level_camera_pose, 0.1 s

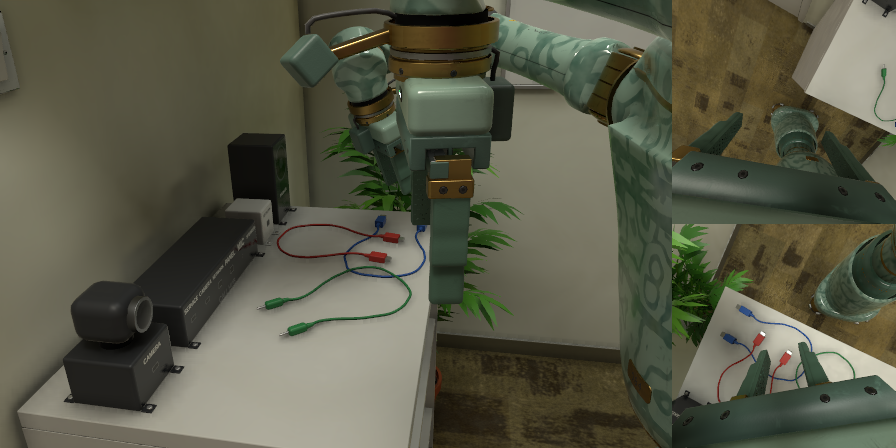R 87 338 921, 30 94 14, 44 -1 -90, 40. L 62 191 391, 0 100 0, 2 0 100, 110. Base. Camera 1280, -2 41 91, 100 4 0
R522585480530594514544499410040 L516548348500600500502500600110 B500500500

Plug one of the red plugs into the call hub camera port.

R521588486536593506517500401040
